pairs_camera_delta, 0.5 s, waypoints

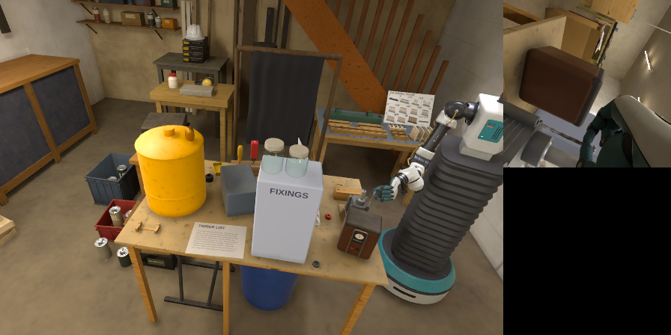R 578 133 1331, -96 16 23, -9 57 -81, 0, tips 18 37 106, 19 51 108, 7 45 63, -10 43 56, -22 42 51. Base. Camera 1038, 5 -82 -57

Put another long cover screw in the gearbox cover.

position x=-1 y=+4 z=+2 rotation rx=+0.3 ry=-4.1 rz=-3.1 thumb thumb_x=+0 thumb_y=+5 thumb_z=-2 index index_x=+1 index_y=-5 index_z=-4 middle middle_x=+0 middle_y=+0 middle_z=+0 ring ring_x=+0 ring_y=+0 ring_z=+0 little little_x=+1 little_y=+0 little_z=+0 | base forward=+0 left=+0 turn_left=+0.0
